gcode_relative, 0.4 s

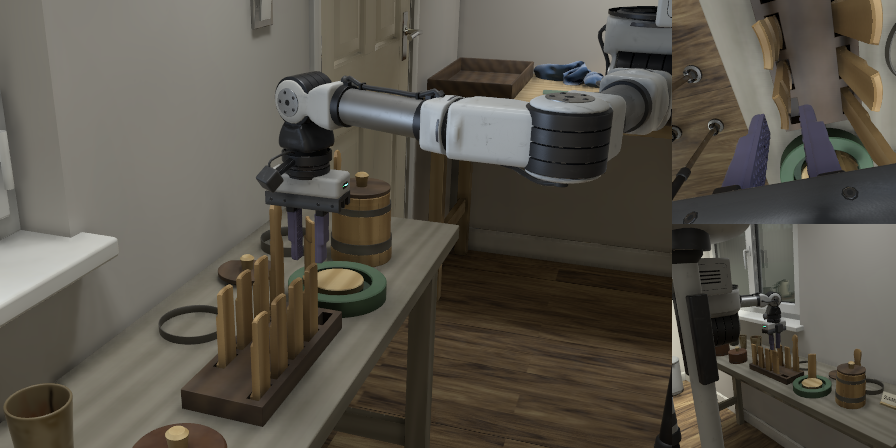R 663 264 164, -1 -1 -100, 100 1 -1, 26. Base. Camera 228 1261 613, 34 -87 -35, -93 -37 0

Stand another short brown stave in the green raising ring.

G91 G1 X-0.2 Y0.3 Z-9.1
